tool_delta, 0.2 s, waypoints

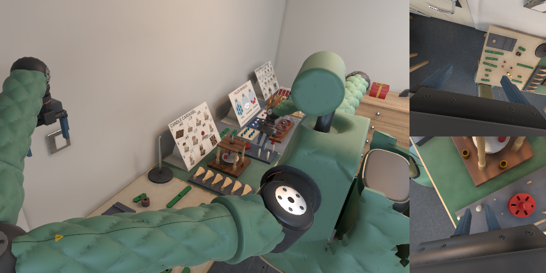R 412 941 1559, -27 93 -27, -70 0 71, 30. L -434 476 731, 0 100 0, 52 0 86, 110. Base. Camera 1051, 3 50 86, 100 -6 0

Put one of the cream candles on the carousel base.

R495499514 L500500500 B500500500
